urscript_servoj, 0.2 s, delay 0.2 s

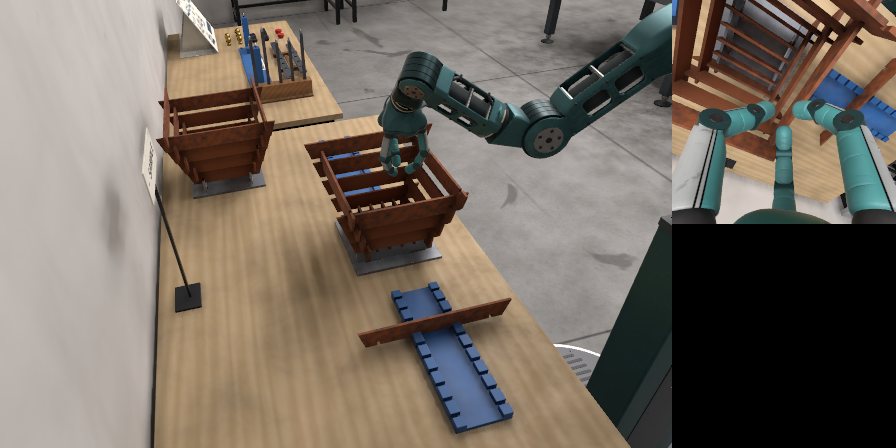R joints -77 41 84 -42 -107 -122, 268 473 275, 2 1 -100, -100 1 -2, 22, tips 0 -20 152, 17 10 153, -17 10 152. Torso joints 748. Base. Camera -595 817 851, 77 -17 -62, -26 -97 -5
servoj([-1.3372, 0.7105, 1.4586, -0.7379, -1.8757, -2.1272])
rq_move(217)
set_thumb([0.000, -0.020, 0.152])
set_index([0.017, 0.010, 0.153])
set_middle([-0.017, 0.010, 0.152])
set_torso([0.748])
set_base([0.000, 0.000, 0.0000])

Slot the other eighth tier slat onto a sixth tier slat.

servoj([-1.5442, 0.6133, 1.4402, -0.7666, -1.9175, -1.9088])
rq_move(215)
set_index([0.017, 0.009, 0.153])
set_middle([-0.016, 0.009, 0.152])
set_base([0.000, 0.000, 0.0003])
